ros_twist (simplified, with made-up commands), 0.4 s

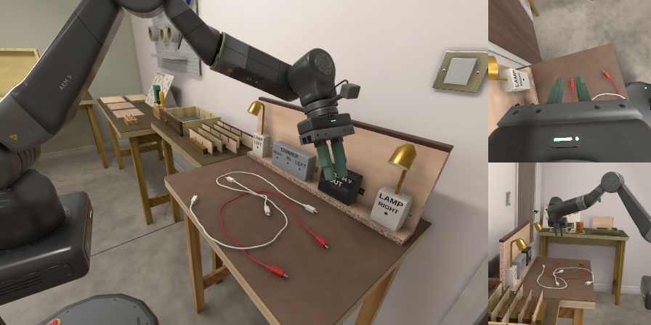R 675 -313 196, -3 -53 -85, -100 5 0, 25. Base. Camera 296 -590 425, 44 78 -44, 88 -48 3

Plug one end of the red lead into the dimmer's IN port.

twist: {linear: {x: -0.001, y: -0.001, z: -0.110}, angular: {x: 0.00, y: 0.00, z: 0.00}}
gripper: {position: 0.025}
cmd_vel: {linear: {x: 0.000, y: 0.000}, angular: {z: 0.000}}
